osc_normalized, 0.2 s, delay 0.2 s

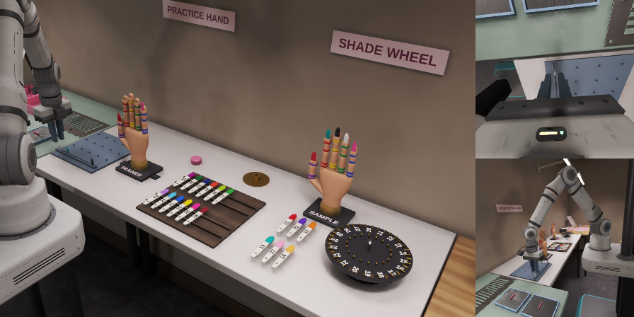R 416 357 863, 0 0 -100, 100 1 0, 14. Base. Camera -357 -896 1558, 72 49 -49, 58 -82 4

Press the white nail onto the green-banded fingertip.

[-0.004, -0.004, -0.101, 0.000, 0.000, 0.000, 0.74, 0.000, 0.000, 0.000]
